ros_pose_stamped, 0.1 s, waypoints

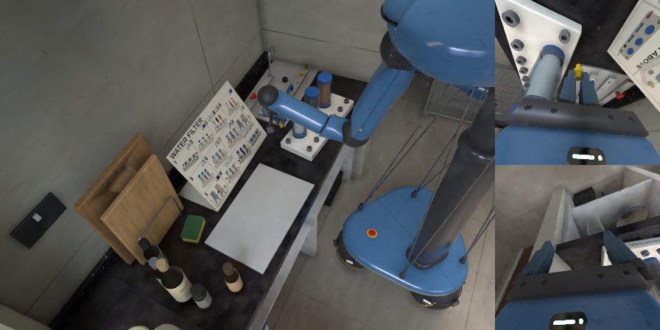R 355 -82 868, 27 13 -95, -43 90 0, 94. L 441 404 897, 25 -30 -92, 78 63 0, 13. Base. Camera -513 856 1988, 59 -17 -79, -44 -89 -13
right_pose: {position: {x: 0.3554, y: -0.0820, z: 0.8676}, orientation: {x: -0.220, y: 0.964, z: 0.033, w: 0.147}}
right_gripper: {position: 0.0940}
left_pose: {position: {x: 0.4407, y: 0.4036, z: 0.8971}, orientation: {x: 0.422, y: 0.885, z: -0.083, w: 0.178}}
left_gripper: {position: 0.0126}
base: {forward: 0.0000, left: 0.0000, turn_left: 0.000}

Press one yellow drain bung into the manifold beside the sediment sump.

right_pose: {position: {x: 0.3551, y: -0.0823, z: 0.8673}, orientation: {x: -0.220, y: 0.964, z: 0.033, w: 0.147}}
left_pose: {position: {x: 0.3987, y: 0.3997, z: 0.8711}, orientation: {x: 0.426, y: 0.883, z: -0.085, w: 0.178}}
left_gripper: {position: 0.0004}
